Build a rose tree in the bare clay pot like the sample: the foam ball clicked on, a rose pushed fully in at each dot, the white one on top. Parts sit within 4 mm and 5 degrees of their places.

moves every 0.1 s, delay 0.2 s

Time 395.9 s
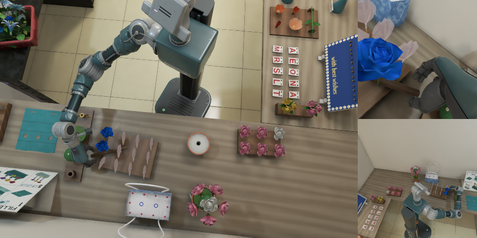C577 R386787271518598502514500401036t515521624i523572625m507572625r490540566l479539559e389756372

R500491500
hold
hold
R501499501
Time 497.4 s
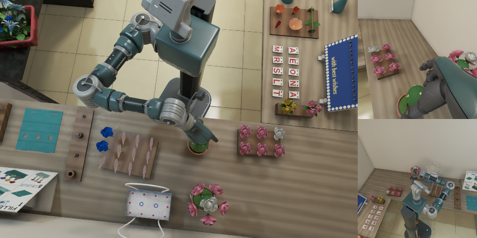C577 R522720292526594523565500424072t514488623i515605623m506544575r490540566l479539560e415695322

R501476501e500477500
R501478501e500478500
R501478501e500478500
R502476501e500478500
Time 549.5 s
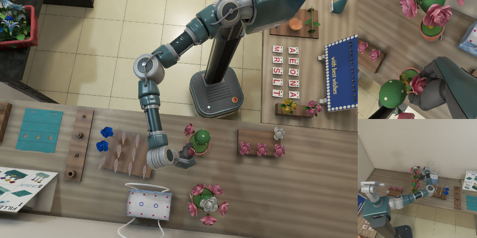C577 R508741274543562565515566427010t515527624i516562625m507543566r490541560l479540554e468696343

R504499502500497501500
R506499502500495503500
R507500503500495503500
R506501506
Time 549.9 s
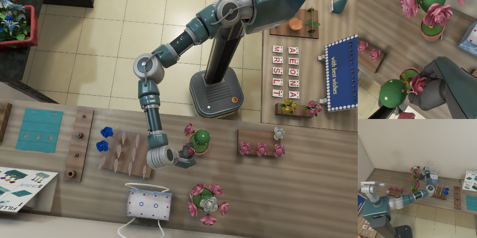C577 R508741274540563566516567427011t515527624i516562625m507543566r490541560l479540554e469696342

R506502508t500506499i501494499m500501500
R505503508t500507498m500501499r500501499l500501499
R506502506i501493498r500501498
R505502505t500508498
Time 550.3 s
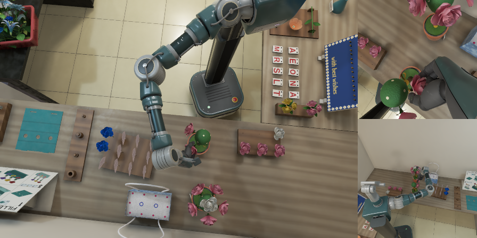C577 R510742276538563567517567427011t515528624i516562625m507544566r490541559l479540554e469696343

R504502505
R503501505
hold
hold
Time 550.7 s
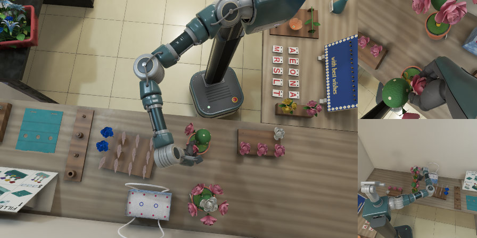C577 R511743277538563567517567428010t515528624i516561625m507545565r490542558l478541553e468696343

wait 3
Rt500506499i500495499
R502500502t500505499i500496499
Rm500499501r500500501l501500501
Ri500495499m500499502
hold
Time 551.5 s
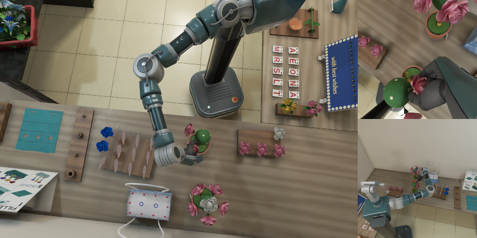C577 R512743277538563567517567428010t515528624i516562625m507544565r490542558l479541553e468696343

R501499503l500499501
Rt501504499
Rr499500501
hold
R500500500501500500500
R499500496503500499500
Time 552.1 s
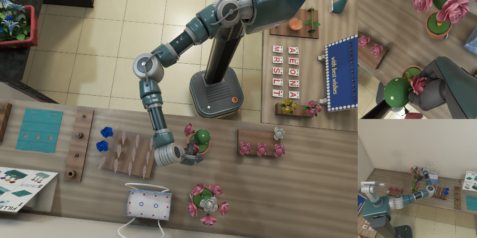C577 R512743278538563567517567427010t515528624i515563626m507544566r490542560l478540554e468696344

R498500495503502499500
R498499498502505499500
R496499503501510500500
R494499507501514500500
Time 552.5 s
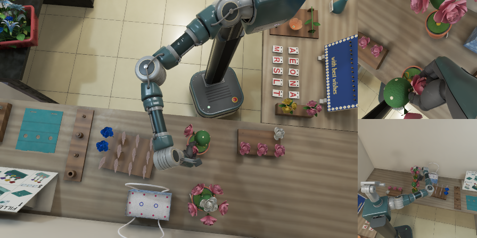C577 R511743276541560568516569429010t515528624i515562626m507544566r490542560l478540554e470697342

R494499508500517500500
R494499509500519500500
R495499509500520500500
R495499510500520500500
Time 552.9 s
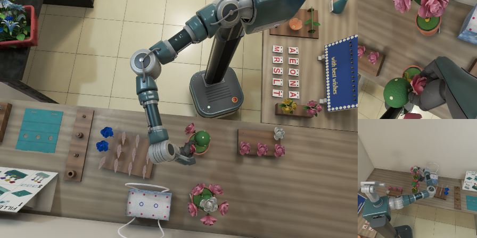C577 R509743278557560556498570428010t515528624i515562626m507544566r490542560l478540554e464693349

R495498510499520500500
R496498511499520500500
R497499511500520500500
R497500511500519500500
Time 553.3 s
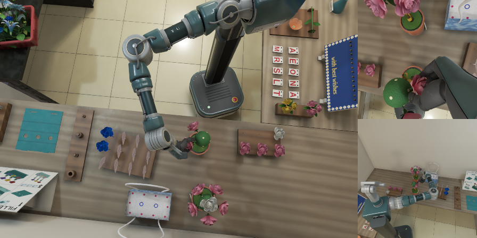C577 R507743281571560538478569431011t516528624i515562626m507544566r490542560l478540554e458685359

R498499511500519500500
R499499512500520500500
R500499512500520500500t500503499i501497499
R500499512500520501500t500499500i500499500m500500501e497483517
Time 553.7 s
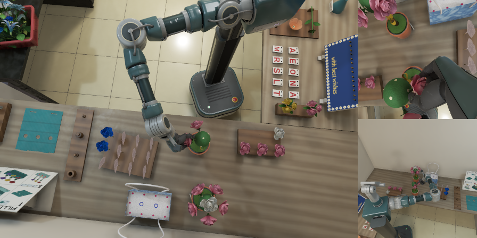C577 R507743284578560520463570439011t515527624i515562626m507544566r490542560l478540554e455675368

R500499511500520501500i500501500m500500501
R501499511500520500500t500498500i499502500m500501500
R502500511500520500500t500498500i499502500m500500499
R504499511500520500500t500497500i500503500
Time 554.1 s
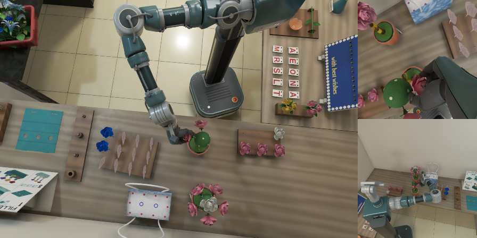C577 R507743288580560495445569453014t515525624i515564626m507544566r490542560l478540554e454668374

R504499511500519500500t500492500i500510500m500499503r500500502l500500502
R505499511500519500500t500488500i500514499m500498504
R505500510500518500500t500484500i500517499m500498505r500500502l500500503
R506500508500515500500t500489500i500512500m499499506r500500502
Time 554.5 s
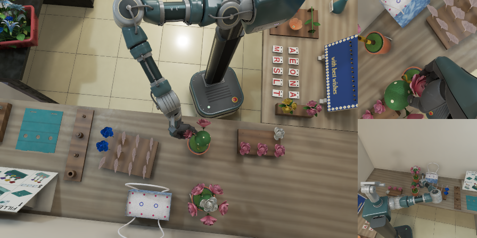C577 R507743290577560477436569467025t515518624i515574626m507543567r490542561l478540556e455661378

R505500506500511500500t500495500m499500505r500500502
R504500504501507500500m499501506r500500502l501500501
Rm500502506
R502500501500501500500m500503505r500499501l501500501
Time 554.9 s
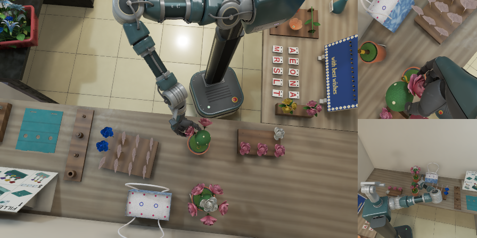C577 R508742292572560464431569478041t515508624i515586626m506542573r490542564l478540558e455659379

R500499501m500501501r500499501l500499501
Rm500501499
R500500502r500499501
Rm500500498
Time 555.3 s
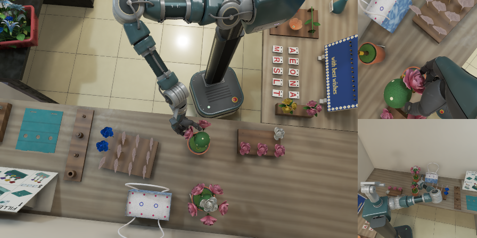C577 R508742292571560464431569479042t515508624i515586626m506544576r490541565l478539559e455659379

R500499502m500499499
hold
R500498502
R499499503
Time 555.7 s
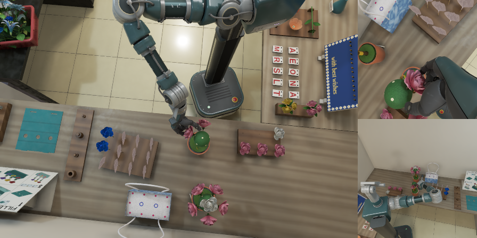C577 R508742293571560464431569479042t515508624i515586626m506544575r490540566l478539559e455658379

R498498504
R497498505
R494496507
R490494510
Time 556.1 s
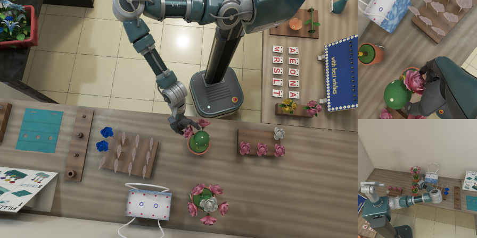C577 R507742294571560464431569479042t515508624i515586626m506543575r490540566l478539559e456657381

R487492513
R487492513
R490494510
hold
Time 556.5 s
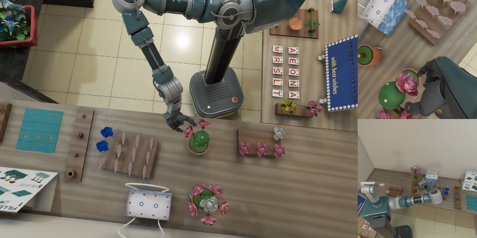C577 R502739298571560464431569479042t515508624i515586626m506543575r490540566l478539559e457651386

hold
hold
hold
hold
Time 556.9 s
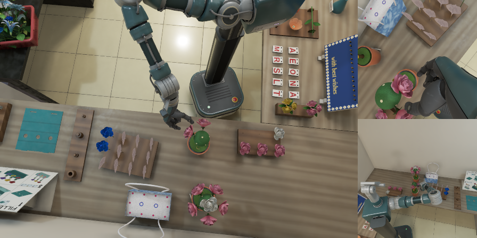C577 R501739299572560464431569479042t515508624i515586626m506543575r490540566l478539559e457650388

hold
hold
R502500501
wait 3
R501500500499497499500t500499500i500502500
R499501498497493499500
R497501495495489498500
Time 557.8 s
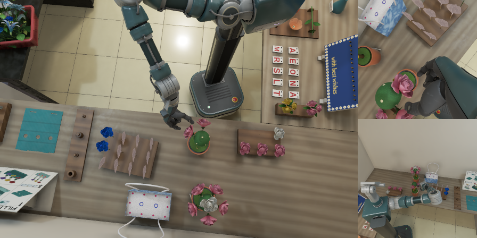C577 R501739299572560465432570478042t515508624i515586626m506543575r490540566l478539559e457650388

R496501494494486497500t500499500
R496501493494484497500
R497501494494484497500
R502502493494486498500
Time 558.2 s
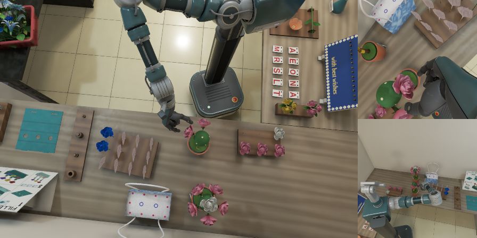C577 R499739297579555472438570464044t515507624i515587626m506543575r490540566l478539559e456655388

R507503493495490498500
R513505492497494499500
R517506493
R516506494
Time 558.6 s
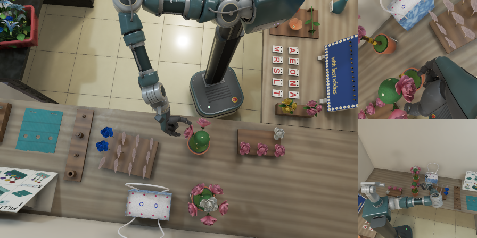C577 R501740294585551483449569448044t515507624i515587626m506543575r490540566l478539559e454661387

R513504495
R508502498
hold
hold
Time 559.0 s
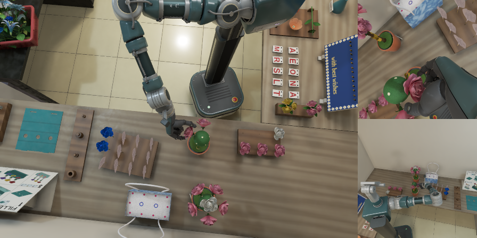C577 R506742291585551483449568448044t515507624i515587626m506543575r490540566l478539559e454663383

R501499501t500503500i500499500
Rt500508500i500493500
Rt500512500i500489500
Rt500511500i500489500
Rt500509500i500489500
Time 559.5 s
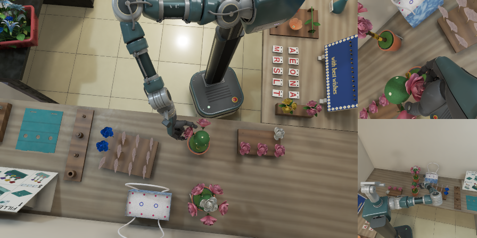C577 R506742291585551483449568448034t515514624i515581626m506543575r490540566l478539559e454663383

Rt500501500i500496500m500500499l501500500
Rt500497500m500501500
Rt500502499i500495499m500500499
Rt500507499i501490498m500500497r500500497l500500498
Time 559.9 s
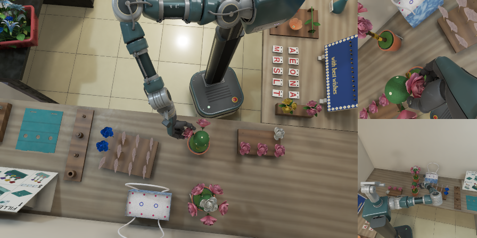C577 R506742291585551483449568448026t515518624i515574626m506544574r490540566l479539559e454663383

Rl501500497
Rm500500497r500500497
Rt501506499m500500497r500500497l501501497
Rm500500497
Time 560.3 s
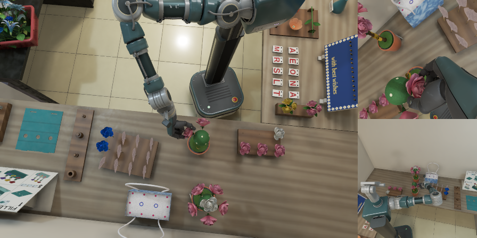C577 R506742291585551483449568448022t515520624i515571625m506543571r490540563l479539557e454663383

Rm500500497r500500497l500500498
R500500502m500500497r500501497l500500498
R497501503499500499500
R496500503499500498500m500501498l500501499
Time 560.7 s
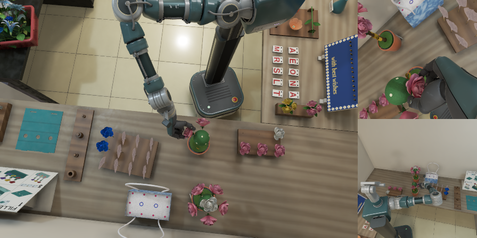C577 R506743292585551483449568448021t515521624i515570625m506544567r490540559l479540554e454663383

R497499503
Rt500506499r500501499l500501499
R499499502
hold
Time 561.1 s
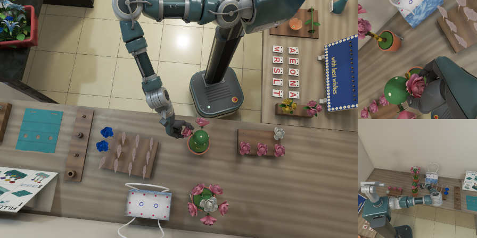C577 R504743292586549483450569447021t516521624i515570625m506545565r490542558l478541552e454663384

hold
hold
R502499500
R504498499501500501500
R504498498502500502500
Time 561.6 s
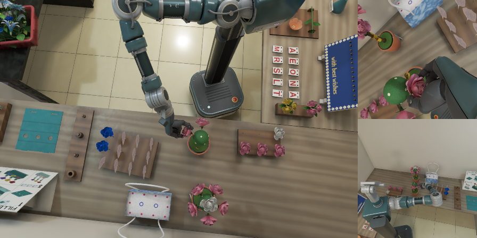C577 R504742292585549483450569447020t516522624i515569625m506545565r490542557l478541552e454663384

R504498499t500504500i500496500
Rt500501500i500499500
Rt500499500i500501500
Rt500498500i500502500
